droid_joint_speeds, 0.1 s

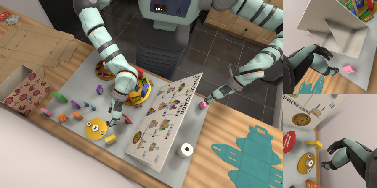R joints 104 37 -109 75 78 -69 72, 655 -153 174, 12 -50 -86, 97 25 -1, 36, tips 13 15 104, 20 63 105, 5 63 105. L joints 44 85 -46 113 104 -52 5, 461 289 151, 0 0 -100, -71 71 0, 36, tips 13 -15 105, 21 -63 106, 5 -64 106. Torso joints 266. Base. Camera 831 -9 825, -43 -5 -90, -20 98 4

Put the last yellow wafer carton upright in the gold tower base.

[-0.38, -0.12, 0.22, -0.76, -0.18, 1.24, -1.71, 0.56, 0.000, 0.000, 0.000, 0.000, 0.000, 0.000, 0.000, 0.000, 0.000, 0.00, 0.00, 0.00, 0.00, 0.00, 0.00, 0.00, 0.55, 0.000, 0.000, 0.000, 0.000, 0.000, 0.000, 0.000, 0.000, 0.000, 0.000, 0.000, 0.000, 0.00]
